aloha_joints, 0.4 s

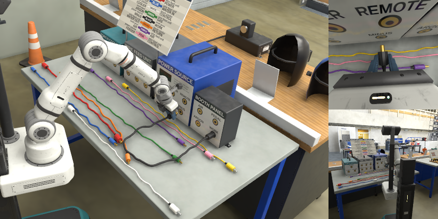R joints -1 30 103 17 26 -32, 672 40 67, 37 13 -92, 33 -94 0, 26. Torso joints 459. Base. Camera 35 -1289 1162, 33 74 -59, 93 -36 7
[-0.019, 0.523, 1.797, 0.291, 0.456, -0.560, 0.24, 0.459, 0.000, 0.000, 0.000]

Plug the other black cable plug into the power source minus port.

[-0.019, 0.528, 1.796, 0.294, 0.452, -0.567, 0.00, 0.459, 0.000, 0.000, 0.000]
